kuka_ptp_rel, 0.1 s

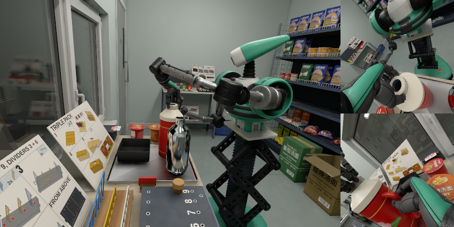R joints -2 17 -7 121 69 -40 38, 466 -46 159, 12 98 -13, 99 -12 0, 0, tips 15 38 125, 21 52 125, 4 54 126, -13 55 122, -27 60 109. L joints 102 21 -81 63 129 -107 -89, 477 49 285, 0 0 -100, 79 61 0, 50, tips 16 -17 124, 21 -81 126, 4 -82 125, -13 -75 121, -27 -77 109. Torso joints 281. Base. Camera 702 979 519, -22 -93 -28, -98 21 6

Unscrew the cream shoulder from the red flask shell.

R: PTP_REL {A1 0.10, A2 0.03, A3 0.06, A4 0.16, A5 -0.13, A6 -0.11, A7 0.27}
L: PTP_REL {A1 1.11, A2 4.84, A3 -1.67, A4 6.64, A5 0.15, A6 8.29, A7 10.18}
L: GRIP(35.1)
SET_torso({t1 -1.2})
